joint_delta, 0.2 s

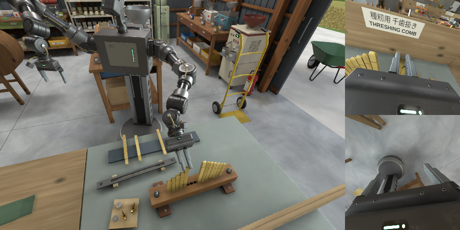R joints -24 144 28 128 -51 32 165, 409 -333 270, 0 0 -100, 0 -100 0, 110. L joints 87 36 -98 53 -16 -37 108, 873 479 229, 88 37 -30, 39 -92 -1, 15. Torso joints 710. Base. Camera 1182 439 769, -74 -5 -67, -9 100 3

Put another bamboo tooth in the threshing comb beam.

L494498499496508501498485 B500500500
